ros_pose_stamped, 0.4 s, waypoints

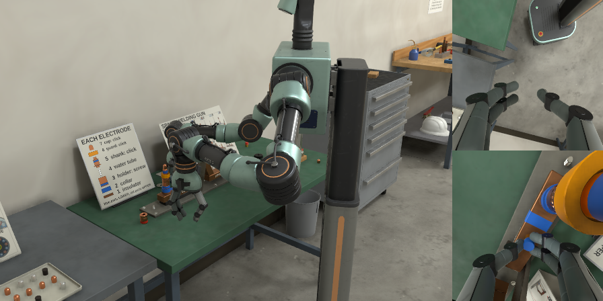R 543 -225 81, -4 -4 -100, 100 -1 -4, 5, tips 0 -12 145, 12 11 146, -12 10 145. L 341 365 260, -1 -2 -100, -97 25 0, 29, tips 0 24 145, 12 -22 146, -12 -22 146. Base. Camera -1 1560 940, 18 -92 -36, -98 -19 -1
right_pose: {position: {x: 0.5433, y: -0.2246, z: 0.0815}, orientation: {x: -0.709, y: -0.704, z: 0.028, w: 0.002}}
right_gripper: {position: 0.0055}
right_thumb: {thumb_x: 0.0000, thumb_y: -0.0121, thumb_z: 0.1452}
right_index: {index_x: 0.0115, index_y: 0.0114, index_z: 0.1461}
right_middle: {middle_x: -0.0115, middle_y: 0.0095, middle_z: 0.1451}
left_pose: {position: {x: 0.3410, y: 0.3651, z: 0.2595}, orientation: {x: 0.612, y: -0.791, z: 0.006, w: 0.011}}
left_gripper: {position: 0.0291}
left_thumb: {thumb_x: 0.0000, thumb_y: 0.0239, thumb_z: 0.1451}
left_index: {index_x: 0.0115, index_y: -0.0223, index_z: 0.1465}
left_middle: {middle_x: -0.0115, middle_y: -0.0223, middle_z: 0.1463}
base: {forward: 0.0000, left: 0.0000, turn_left: 0.000}

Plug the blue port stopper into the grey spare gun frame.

right_pose: {position: {x: 0.5427, y: -0.2255, z: 0.0869}, orientation: {x: -0.709, y: -0.704, z: 0.032, w: 0.005}}
right_gripper: {position: 0.0000}
right_thumb: {thumb_x: 0.0000, thumb_y: 0.0089, thumb_z: 0.1348}
right_index: {index_x: 0.0115, index_y: -0.0069, index_z: 0.1382}
right_middle: {middle_x: -0.0115, middle_y: -0.0028, middle_z: 0.1403}
left_pose: {position: {x: 0.3442, y: 0.3640, z: 0.2593}, orientation: {x: 0.612, y: -0.791, z: 0.007, w: 0.004}}
left_gripper: {position: 0.0300}
left_thumb: {thumb_x: 0.0000, thumb_y: 0.0242, thumb_z: 0.1453}
left_index: {index_x: 0.0115, index_y: -0.0228, index_z: 0.1463}
left_middle: {middle_x: -0.0115, middle_y: -0.0224, middle_z: 0.1462}
base: {forward: -0.0003, left: 0.0003, turn_left: 0.001}
